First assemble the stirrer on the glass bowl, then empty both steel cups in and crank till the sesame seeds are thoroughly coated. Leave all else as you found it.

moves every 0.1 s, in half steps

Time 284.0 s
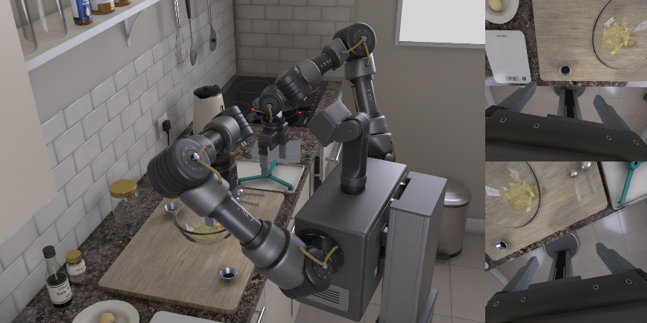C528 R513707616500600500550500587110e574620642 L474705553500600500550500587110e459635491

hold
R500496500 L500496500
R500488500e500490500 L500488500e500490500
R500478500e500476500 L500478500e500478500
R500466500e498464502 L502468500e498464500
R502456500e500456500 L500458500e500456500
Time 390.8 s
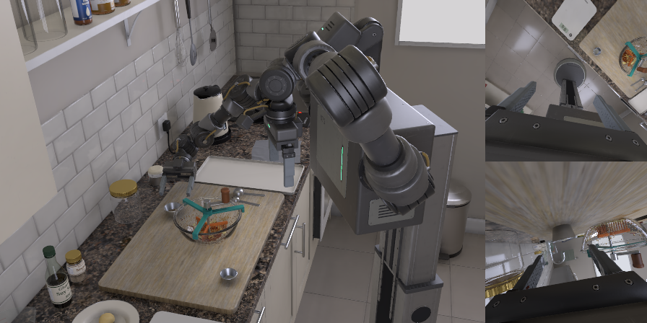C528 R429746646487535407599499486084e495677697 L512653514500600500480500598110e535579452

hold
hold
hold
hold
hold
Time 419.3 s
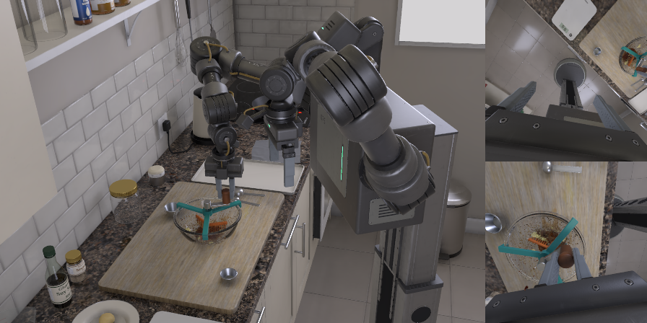C528 R475727607499600501599501486026e464631660 L512653514500600500480500598110e534579452

R476498406e469492409
R449498417
R425500440
R409500464
R402498498
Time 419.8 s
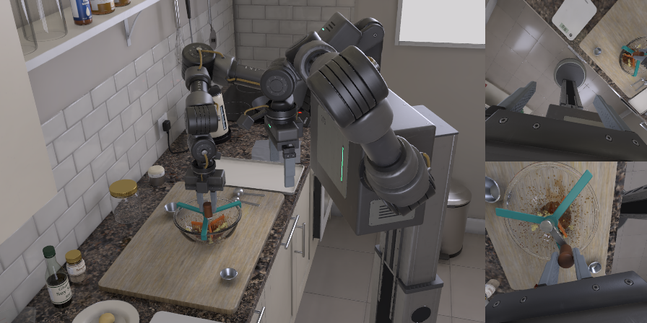C528 R460727589501600500599499485026e459631644 L512653513500600500480500598110e535579452

R404498526
R419500556
R439500577e517498558
R466498592e526496574
R494500598e533498585
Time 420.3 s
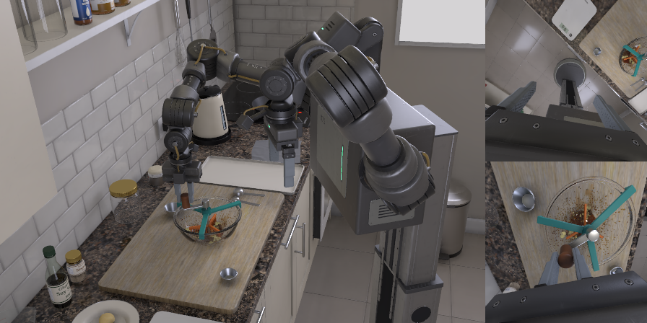C528 R444726605500600500599500485026e462632656 L512653513500600500480500598110e534579452

R528500593e537502583
R555500583e541500582
R579500561
R593500536
R598500502
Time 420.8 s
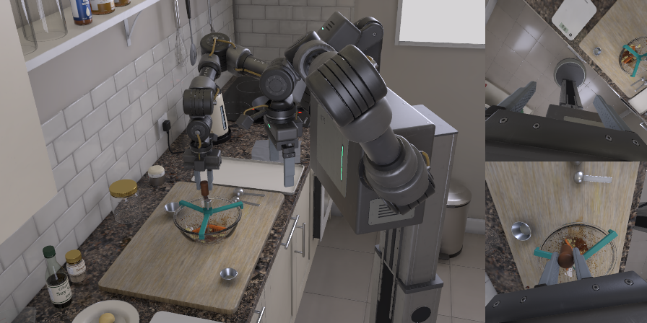C528 R460727621499600500599501485026e472632674 L512653514500600500480500598110e534579452

R594500474
R581500442e468488445
R563498421e455486414
R534498406e452484396
R506500402e458490396
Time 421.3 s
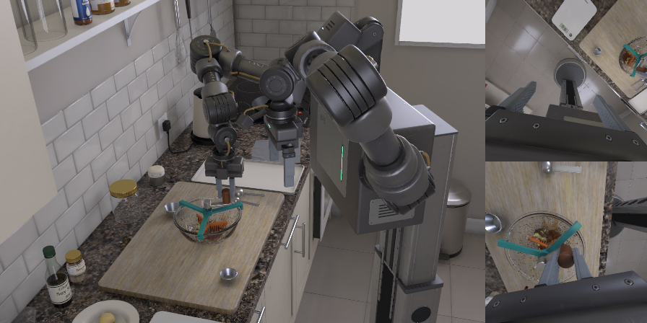C528 R475727605500600501599500486026e464630659 L512653514500600500480500598110e534579452

R474500406e470492407
R449498417
R425498442
R410498467
R402500498
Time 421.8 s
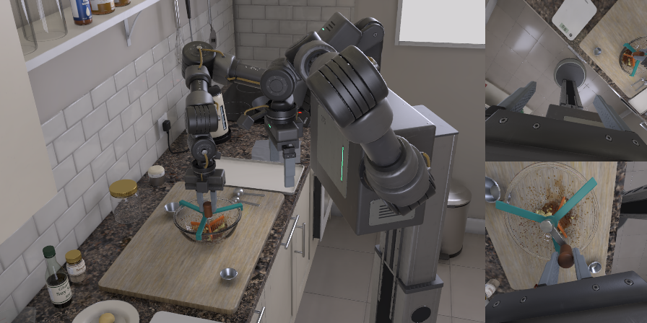C528 R460726589501600500599499486026e459630644 L512653513500600500480500598110e535579452

R404500526
R417500555
R437500577e517496558
R466498592
R496498598
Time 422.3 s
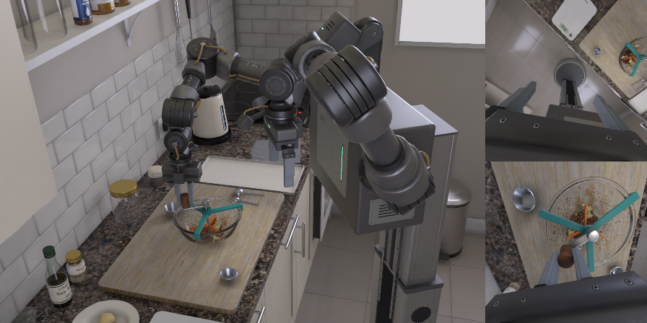C528 R444727603501600500599499485026e462630655 L512653513500600500480500598110e534579452

R528500593
R555500583
R579500561
R593500536
R596500502e511494515
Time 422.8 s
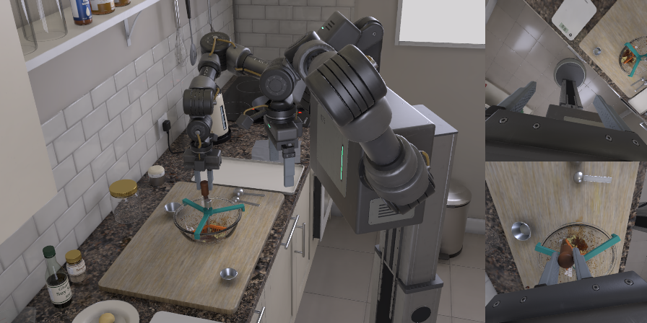C528 R460727621499600500599501485026e472632674 L512653514500600500480500598110e534579452

R591500471e490488479
R572500450
R553500442
R530500448
R517500463
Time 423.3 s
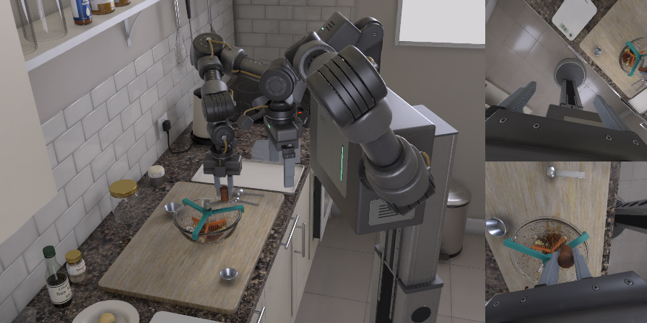C528 R474727610500600501599501486026e466629664 L512653513500600500480500598110e534579452

R508500481
hold
hold
hold
hold
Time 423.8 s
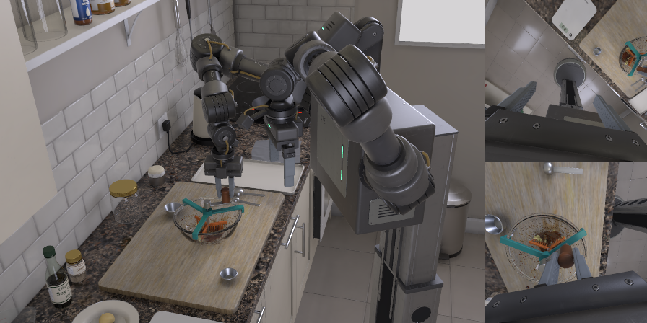C528 R475727608500600500599500486026e465629661 L512653514500600500480500598110e534579452

hold
hold
hold
hold
hold
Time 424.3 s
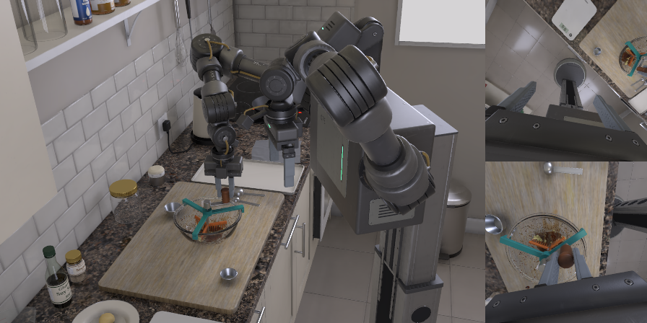C528 R475727608500600500599500486026e465629661 L512653514500600500480500598110e534579452

R497500510
R492500525
R480500543
R465500553
R439500553e530504553
